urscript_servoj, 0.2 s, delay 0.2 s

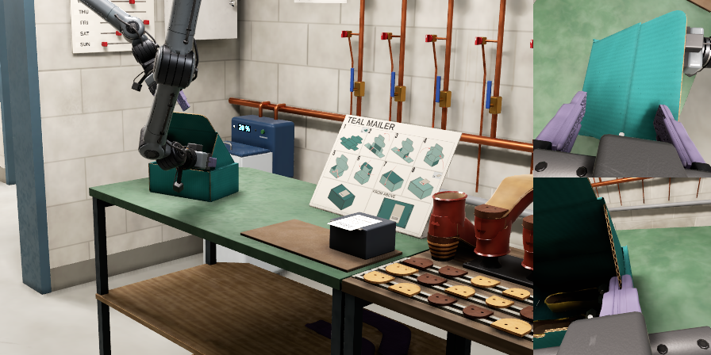R joints -17 -3 -34 57 49 26 23, 341 -130 920, 95 -16 -26, -16 -99 1, 2. L joints 76 29 -120 92 -26 8 51, 416 25 1070, -10 -57 -82, -99 17 0, 82. Torso joints 729. Base. Camera -1744 -1104 1405, 91 35 -23, 36 -93 1
servoj([-0.3047, -0.0594, -0.5967, 0.9968, 0.8608, 0.4485, 0.4093]) # right
rq_move(250) # right
servoj([1.3187, 0.5069, -2.0933, 1.6078, -0.4543, 0.1460, 0.8904]) # left
rq_move(31) # left
set_torso([0.729])
set_base([0.000, 0.000, 0.0000])

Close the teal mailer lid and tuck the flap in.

servoj([-0.3039, -0.0604, -0.5949, 0.9918, 0.8618, 0.4582, 0.4156]) # right
rq_move(255) # right
servoj([1.2256, 0.4983, -2.1141, 1.5653, -0.3987, 0.1141, 0.8252]) # left
